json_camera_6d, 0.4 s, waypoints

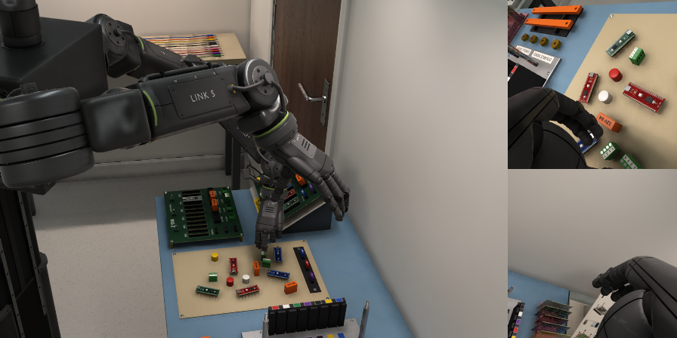R 80 49 893, -3 84 53, 97 16 -19, 81, tips 13 -10 103, 18 89 104, 3 90 105, -11 90 102, -24 88 86. L 27 174 1488, 2 70 71, 23 -70 68, 31, tips 13 -17 105, 20 -61 106, 5 -61 106, -8 -34 55, -18 -32 50. Base. Camera 1020, 3 -84 -54
{"right": {"position": [0.080, 0.049, 0.893], "rotation": [0.240, -0.513, 0.824, 0.970, 0.156, -0.185], "gripper": 0.081, "thumb": [0.013, -0.010, 0.103], "index": [0.018, 0.089, 0.104], "middle": [0.003, 0.090, 0.105], "ring": [-0.011, 0.090, 0.102], "little": [-0.024, 0.088, 0.086]}, "left": {"position": [0.027, 0.174, 1.488], "rotation": [-0.974, -0.148, 0.173, 0.227, -0.695, 0.682], "gripper": 0.031, "thumb": [0.013, -0.017, 0.105], "index": [0.020, -0.061, 0.106], "middle": [0.005, -0.061, 0.106], "ring": [-0.008, -0.034, 0.055], "little": [-0.018, -0.032, 0.050]}, "base": [0.000, 0.000, 0.000]}

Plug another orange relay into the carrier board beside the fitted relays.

{"right": {"position": [0.080, 0.049, 0.893], "rotation": [0.240, -0.514, 0.824, 0.970, 0.155, -0.186], "gripper": 0.081, "thumb": [0.013, -0.010, 0.103], "index": [0.018, 0.089, 0.104], "middle": [0.003, 0.090, 0.105], "ring": [-0.011, 0.090, 0.102], "little": [-0.024, 0.088, 0.086]}, "left": {"position": [0.084, 0.234, 1.416], "rotation": [-0.960, 0.127, -0.251, -0.275, -0.604, 0.748], "gripper": 0.031, "thumb": [0.012, -0.018, 0.105], "index": [0.020, -0.061, 0.106], "middle": [0.005, -0.061, 0.106], "ring": [-0.008, -0.034, 0.056], "little": [-0.017, -0.032, 0.049]}, "base": [0.000, 0.000, 0.000]}
